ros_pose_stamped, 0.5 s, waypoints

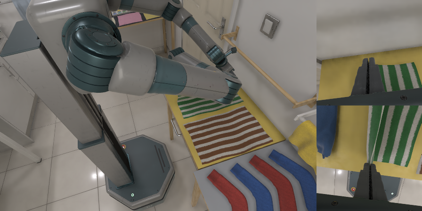R 394 105 861, 0 0 -100, -1 -100 0, 3. L 764 102 868, 61 -1 -79, -1 -100 0, 2. Base. Camera 132 -585 1641, 12 63 -77, 95 -30 -9
right_pose: {position: {x: 0.3939, y: 0.1046, z: 0.8609}, orientation: {x: 1.000, y: -0.007, z: 0.002, w: 0.001}}
right_gripper: {position: 0.0026}
left_pose: {position: {x: 0.7640, y: 0.1016, z: 0.8675}, orientation: {x: 0.946, y: -0.005, z: 0.325, w: 0.001}}
left_gripper: {position: 0.0025}
base: {forward: 0.0000, left: 0.0000, turn_left: 0.000}

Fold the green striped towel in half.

right_pose: {position: {x: 0.3931, y: 0.0753, z: 0.8544}, orientation: {x: 0.998, y: -0.007, z: 0.001, w: -0.060}}
right_gripper: {position: 0.0002}
left_pose: {position: {x: 0.7661, y: 0.0692, z: 0.8609}, orientation: {x: 0.945, y: -0.014, z: 0.327, w: -0.023}}
left_gripper: {position: 0.0051}
